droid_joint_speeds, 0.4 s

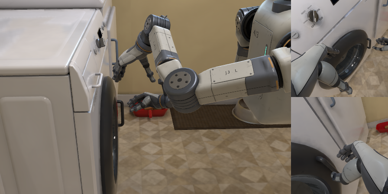R joints -8 19 21 66 69 4 29, 439 -477 500, 90 12 -43, 13 -99 0, 44, tips 15 17 124, 21 76 125, 4 77 125, -12 77 122, -27 79 109. L joints 70 -8 -67 84 43 -83 59, 418 -204 754, -14 -18 -97, -90 44 5, 96, tips 15 12 123, 21 -106 124, 4 -106 125, -13 -107 122, -28 -104 102. Torso joints 342. Camera 426 801 1169, -3 -90 -44, -100 4 0

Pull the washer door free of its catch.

[0.27, 0.14, -0.36, -0.39, -0.03, 0.23, 0.21, 0.65, 0.000, 0.013, 0.000, 0.000, -0.015, -0.001, 0.000, -0.015, 0.000, 0.000, -0.015, 0.000, 0.000, -0.010, 0.000, 0.00, 0.00, 0.00, 0.00, 0.00, 0.00, 0.00, 0.00, 0.000, 0.000, 0.000, 0.000, 0.000, 0.000, 0.000, 0.000, 0.000, 0.000, 0.000, 0.000, 0.000, 0.000, 0.000, 0.000]
